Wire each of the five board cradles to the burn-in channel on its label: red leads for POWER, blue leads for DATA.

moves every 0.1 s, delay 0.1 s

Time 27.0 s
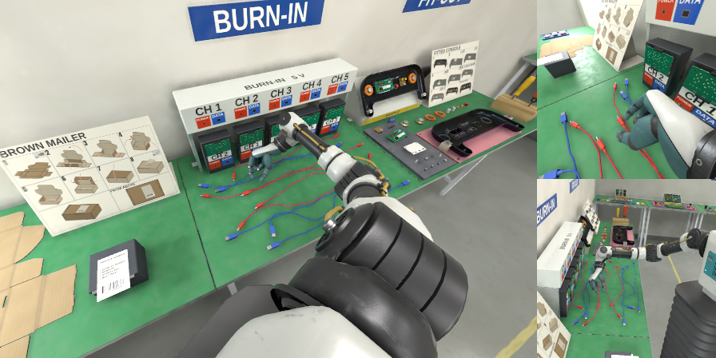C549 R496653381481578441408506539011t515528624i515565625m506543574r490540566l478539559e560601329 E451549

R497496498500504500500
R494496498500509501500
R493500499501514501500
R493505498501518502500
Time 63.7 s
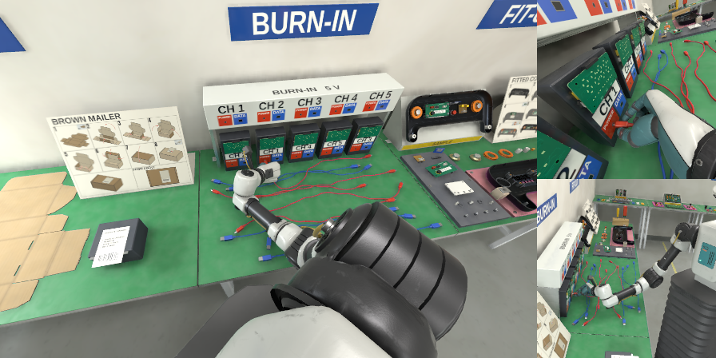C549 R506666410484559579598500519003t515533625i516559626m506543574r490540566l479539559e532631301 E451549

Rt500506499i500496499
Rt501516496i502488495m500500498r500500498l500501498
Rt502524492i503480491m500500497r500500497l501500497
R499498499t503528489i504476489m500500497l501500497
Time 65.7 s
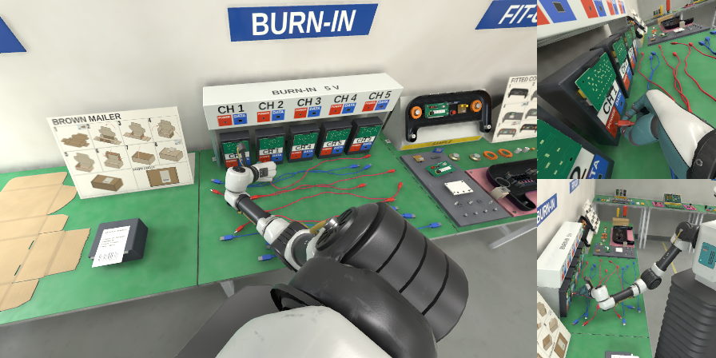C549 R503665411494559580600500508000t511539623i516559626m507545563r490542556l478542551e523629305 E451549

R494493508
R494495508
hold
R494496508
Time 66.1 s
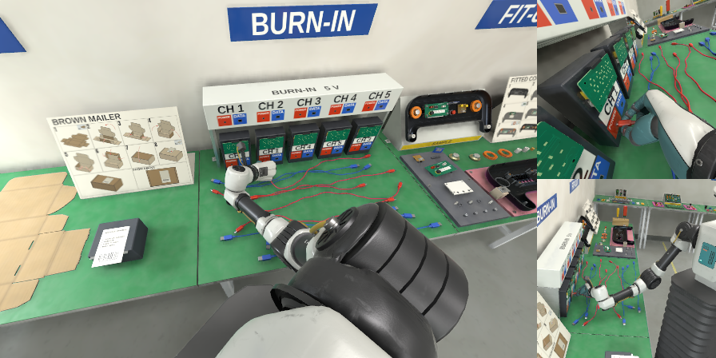C549 R503665411494560580600500507000t510540623i515560626m507545563r490543556l478542551e522629305 E451549

hold
hold
R494495508t509531485i508462480
R493494508t509531484i508462479
R493494509
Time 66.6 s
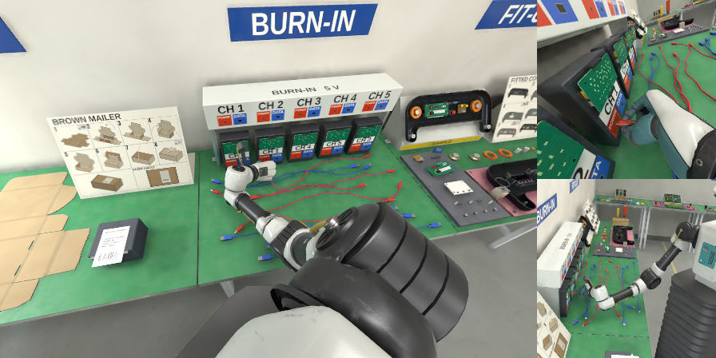C549 R503665412494560580600500507000t509541622i515560626m507545563r490543556l478542551e522629306 E451549

Rt510531484i508461479
R492494508
hold
R493494508
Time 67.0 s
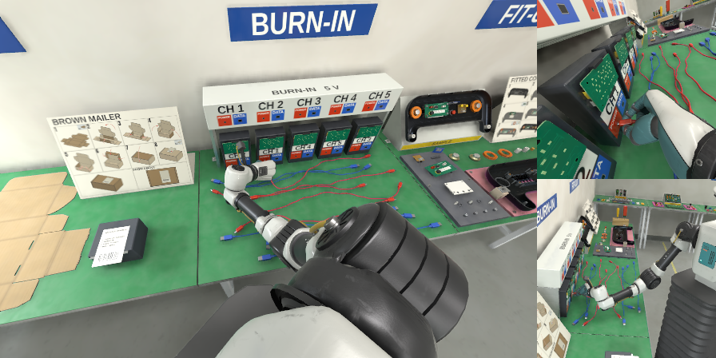C549 R503665412495560580600500507000t508543622i515562627m507545563r490543556l478542550e521628306 E451549

hold
hold
R495494505501496500500
R497493503501494500500t511528485i508460479
R498493501501492501500t509519491i506468485m500500502r500499502l500499501
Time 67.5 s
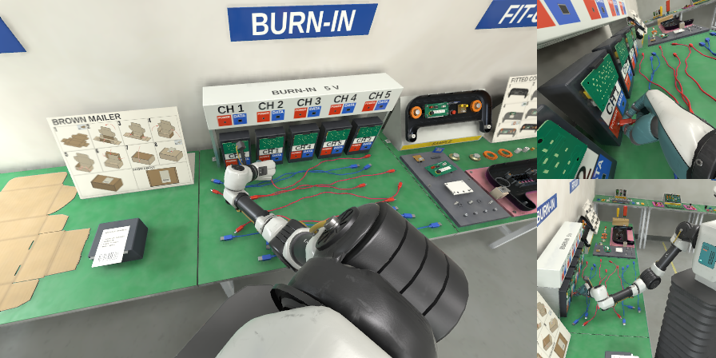C549 R503664412493560580600499509000t508543622i515562627m507545563r490543556l478542550e523629305 E451549

R498493499501493501500t507501499i502488495m500497504r500498506l501498505
R498493499t506488502i500502498m500499509r500497507l501498508
R498493500502497500500t506486502i500504499r500499508
Rt504487502m499501505r500500506l500499504
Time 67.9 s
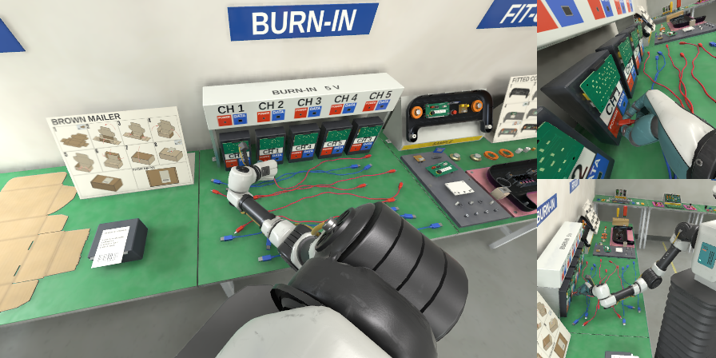C549 R503663410487560579599500515002t514536623i515564626m507543570r490540562l479540557e527630302 E451549

Rt501495501r500500504
R502498500500498500500m500500502r500501503
Rt499501500
R502498500500498500500
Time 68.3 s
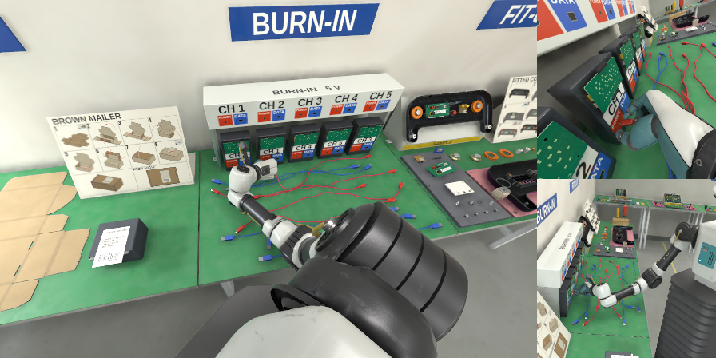C549 R503662411486559580598500518012t516528625i515566626m506543574r490540568l478539559e529630302 E451549

hold
R500498499501499500500i500499500r500500499
hold
hold
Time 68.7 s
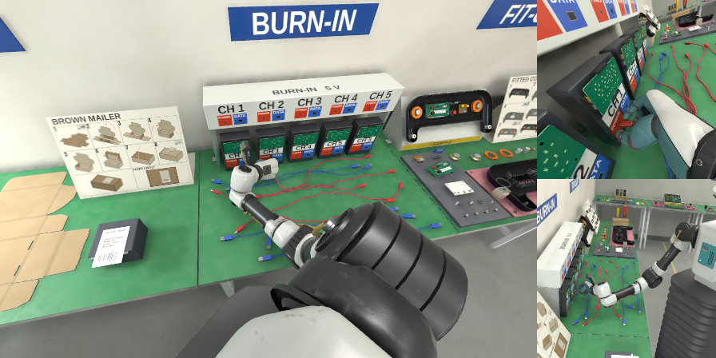C549 R504662411485559580598500519011t515528625i515566625m507543574r490541568l478539559e530630302 E451549

R501492490499499499500r499500499
R503486482498498497500r500500499
R504481476495494493500
R503480474493490488500
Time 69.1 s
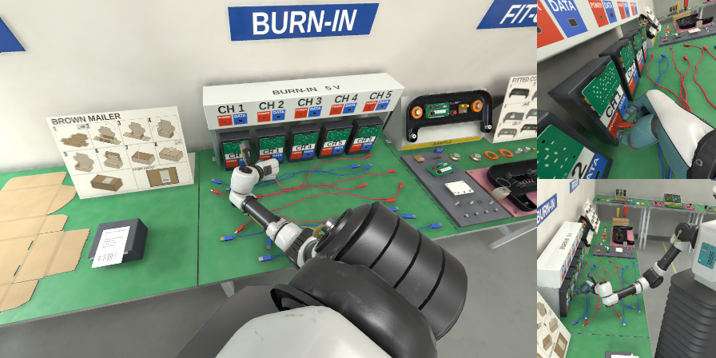C549 R504659407484560578598498521011t515528625i515565626m507543574r490541567l478539559e534632298 E451549

R502480472491487485500
R501482471489486483500
R499485470489485482500
R497489470489485482500
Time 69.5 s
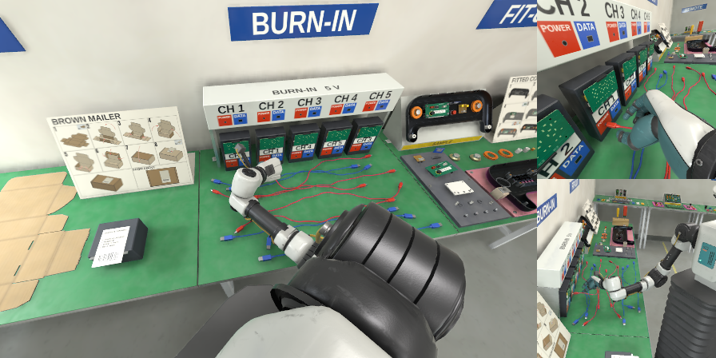C549 R505653396485573566590482539011t515528625i515565626m507543574r490541567l478539559e541633292 E451549

R494494472490487484500
R493498474491489486500
R492503479493491489500
R493505485495494492500
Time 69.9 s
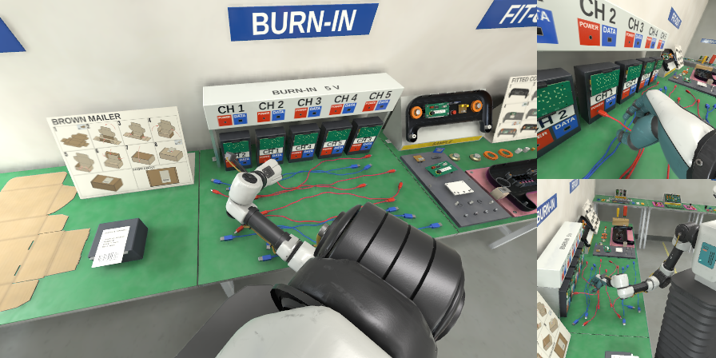C549 R503652384492584554577471557011t515528625i515565626m507543574r490541567l478539559e541635286 E451549

R495503492498497496500
hold
R499499499
R499499500
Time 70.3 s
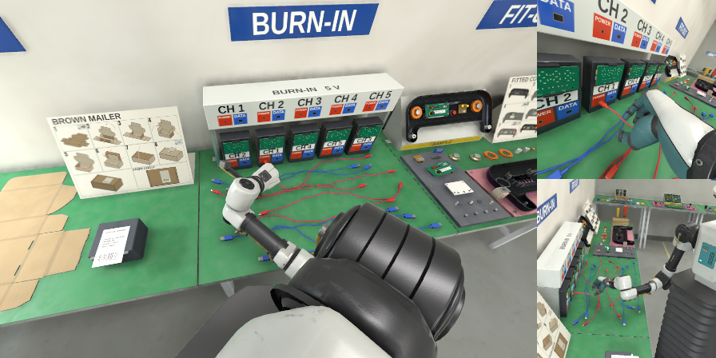C549 R502653382494586551573469561011t515528625i515565626m507543574r490541567l478539559e540636284 E451549

hold
B502503495
B508510481
B515519464
B519523456
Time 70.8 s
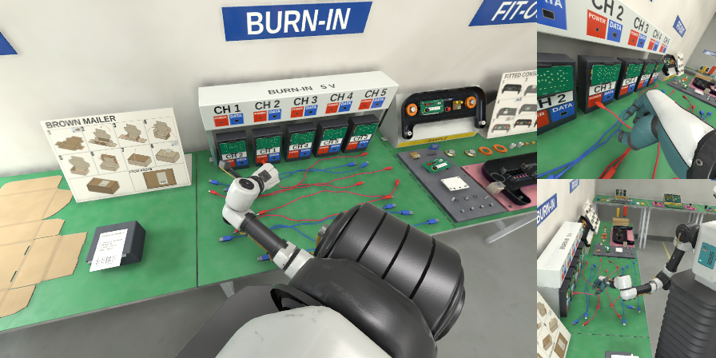C549 R501653381494586551573469561011t515528625i515565626m507543574r490541567l478539559e538636283 E451549

B518522460
B511514475
hold
hold
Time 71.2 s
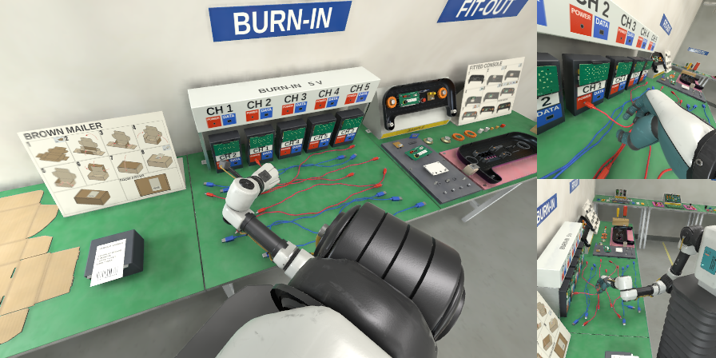C549 R503653382494586551573468561011t515528625i515565626m507543574r490541567l478539559e543636285 E451549

hold
hold
hold
hold
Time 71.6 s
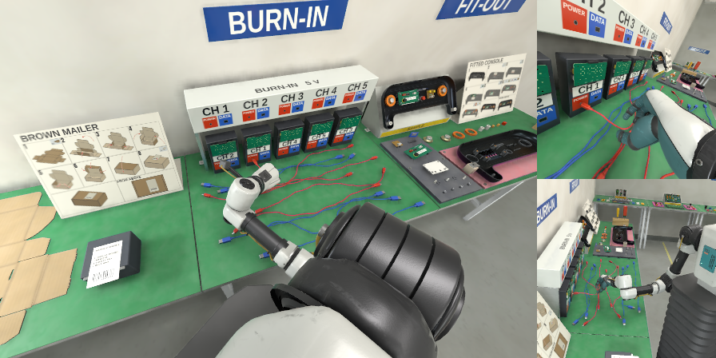C549 R502653382494586551573469561011t515528625i515565626m507543574r490541567l478539559e539636283 E451549

hold
hold
hold
R500497498498497496500
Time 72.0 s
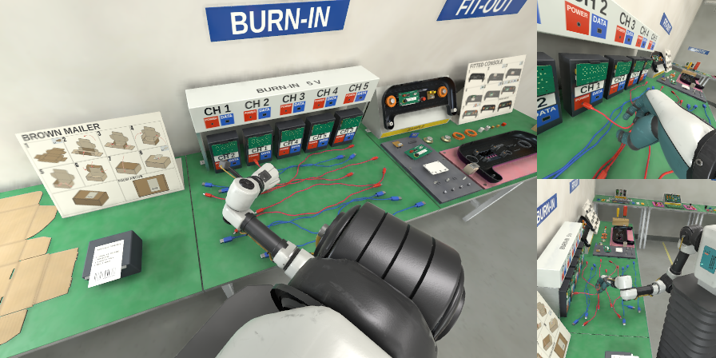C549 R502653382494586551573469561011t515528625i515565626m507543574r490541567l478539559e540636284 E451549

R499495496497494492500
R498494495495490487500
R499495494493487484500
R499498495492484481500
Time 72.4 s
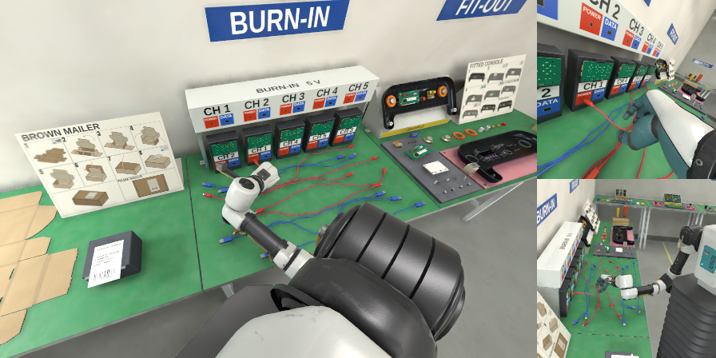C549 R502652380502589545559463571011t515528625i515565626m507543574r490541567l478539559e540636283 E451549

R499501495491483480500
R498504496491483479500
R497505497491483479500
R497506498491483478500
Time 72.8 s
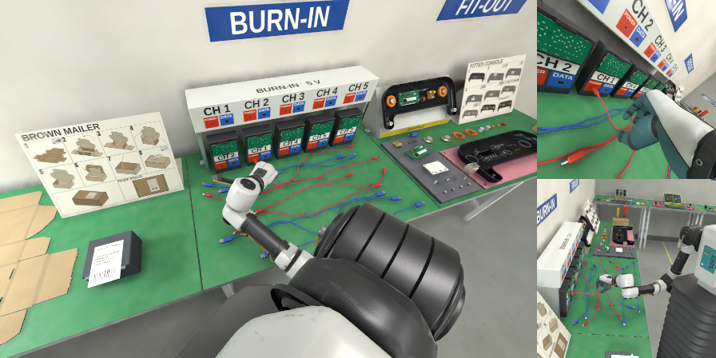C549 R502654378518591536530460587011t515528625i515565626m507543574r490541567l478539559e541636283 E451549

R497506499491483478500
R498507499491483478500
R498507499491483479500
R498507499491482479500
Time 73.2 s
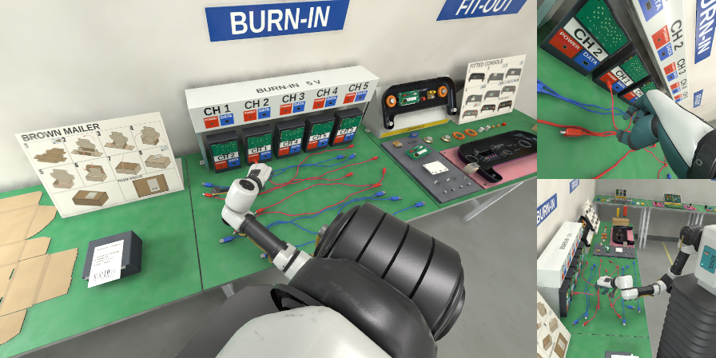C549 R502657378537587532498467594011t515528625i515565626m507543574r490541567l478539559e540636283 E451549

R498507498490482479500
R498508498490483479500
R497508499491483479500
R497508499492484481500
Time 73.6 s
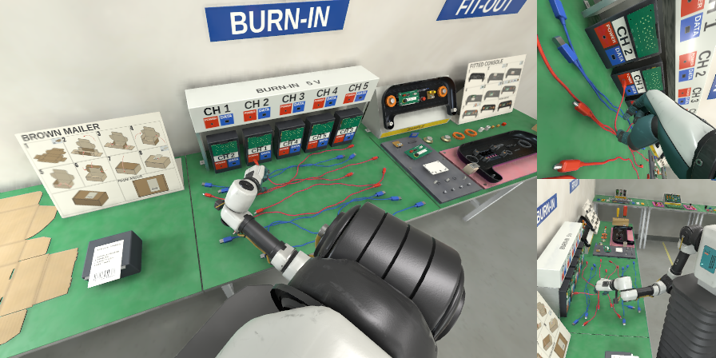C549 R502660378554578531468485593011t515528625i515565626m507543574r490541567l478539559e538636283 E451549

R498507499493487484500
R499507498495490488500
R499507499497493492500
hold
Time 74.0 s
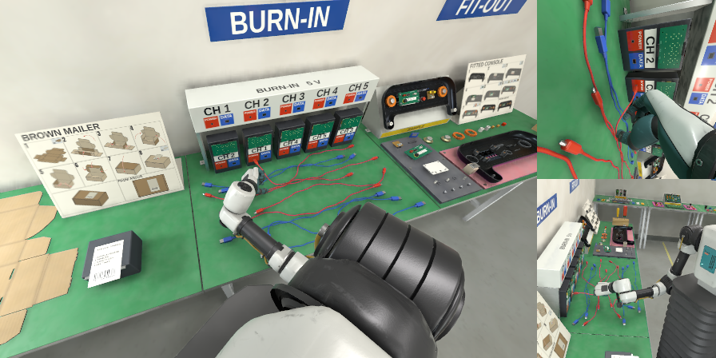C549 R502663378562570535452499588011t515528625i515565626m507543574r490541567l478539559e537636282 E451549

R500501499
R500498499500500500500
hold
hold
R510496504500499500500
